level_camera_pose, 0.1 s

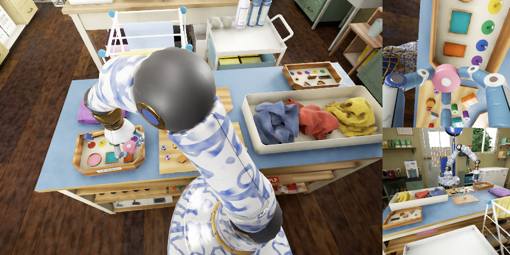R -226 613 313, 1 100 0, 22 0 98, 44, tips 0 -30 146, 27 15 146, -26 15 146. Base. Camera 738, 0 84 54, 100 0 0
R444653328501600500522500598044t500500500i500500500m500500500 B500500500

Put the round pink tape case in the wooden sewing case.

R427654327500600500524500597030t500509497i489495496m511494496
